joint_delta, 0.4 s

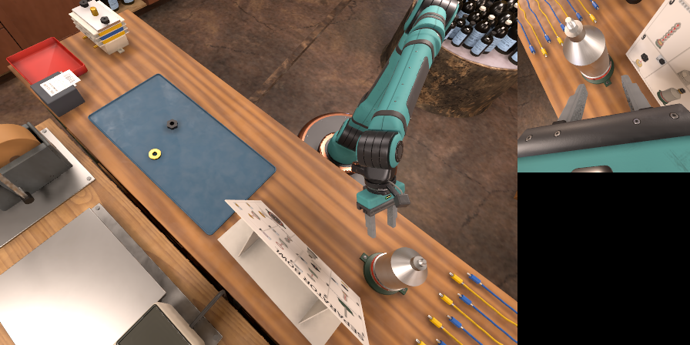R joints -30 -7 104 36 62 115, 529 404 195, 7 64 -76, 99 -11 0, 56. Base. Camera 961 377 874, -31 -35 -88, -84 53 8

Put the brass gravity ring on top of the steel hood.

R631503516535564375496 B500500500
